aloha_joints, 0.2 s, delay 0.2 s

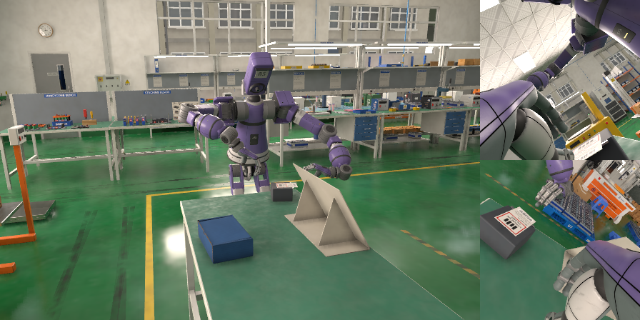R joints 119 52 -116 99 120 -40 -54, 489 -144 200, 9 -1 -100, 14 99 0, 31, tips 15 24 124, 21 70 125, 4 70 125, -13 70 122. L joints 70 49 -87 56 -8 95 53, 387 195 119, -18 -80 -57, 13 56 -82, 23, tips 15 -28 124, 21 -66 126, 4 -66 126, -13 -67 122. Torso joints 478. Base. Camera 2123 -580 691, -94 22 -24, 23 97 -2
[1.222, 0.863, -1.522, 0.980, -0.141, 1.650, 0.921, 0.24, 0.015, -0.028, 0.124, 0.021, -0.066, 0.126, 0.004, -0.066, 0.126, -0.013, -0.067, 0.122, 2.085, 0.902, -2.026, 1.734, 2.095, -0.705, -0.936, 0.32, 0.015, 0.024, 0.124, 0.021, 0.070, 0.125, 0.004, 0.070, 0.125, -0.013, 0.070, 0.122, 0.478, 0.000, 0.000, 0.000]

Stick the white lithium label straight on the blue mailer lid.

[1.167, 0.766, -1.523, 0.876, -0.155, 1.651, 0.862, 0.24, 0.015, -0.028, 0.124, 0.021, -0.066, 0.126, 0.003, -0.065, 0.125, -0.013, -0.067, 0.122, 2.085, 0.903, -2.027, 1.735, 2.094, -0.705, -0.935, 0.32, 0.015, 0.024, 0.125, 0.021, 0.070, 0.125, 0.004, 0.070, 0.126, -0.013, 0.070, 0.122, 0.478, 0.000, 0.000, 0.000]
